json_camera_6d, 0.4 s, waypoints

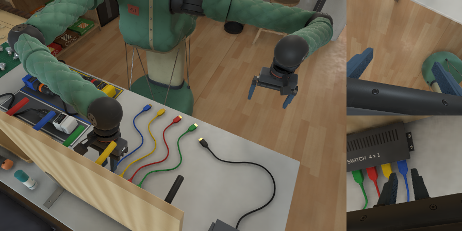R -202 155 743, -12 78 62, -88 -37 28, 26. L 332 -55 831, 0 61 79, -94 -27 21, 110. Camera 743, 0 -61 -79
{"right": {"position": [-0.202, 0.155, 0.743], "rotation": [-0.449, 0.512, -0.732, -0.885, -0.369, 0.285], "gripper": 0.026}, "left": {"position": [0.332, -0.055, 0.831], "rotation": [-0.345, 0.741, -0.576, -0.939, -0.274, 0.209], "gripper": 0.110}}

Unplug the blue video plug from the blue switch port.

{"right": {"position": [-0.206, 0.187, 0.765], "rotation": [-0.457, 0.511, -0.728, -0.881, -0.377, 0.288], "gripper": 0.026}, "left": {"position": [0.332, -0.055, 0.832], "rotation": [-0.345, 0.740, -0.577, -0.939, -0.274, 0.210], "gripper": 0.110}}
